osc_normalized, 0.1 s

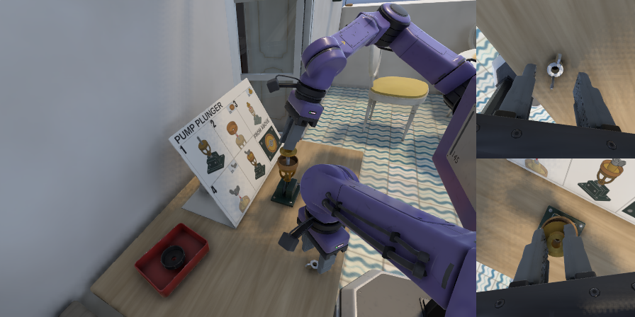R 512 -13 194, 31 16 -94, 47 -88 0, 21. L 410 202 47, 0 0 -100, 66 -76 0, 45. Base. Camera 433 511 547, 32 -73 -60, -94 -32 -10

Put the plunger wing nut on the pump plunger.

[-0.001, 0.000, -0.021, 0.000, 0.000, 0.000, 1.00, -0.002, 0.000, -0.048, 0.000, 0.000, 0.000, 0.03, 0.000, 0.000, 0.000]
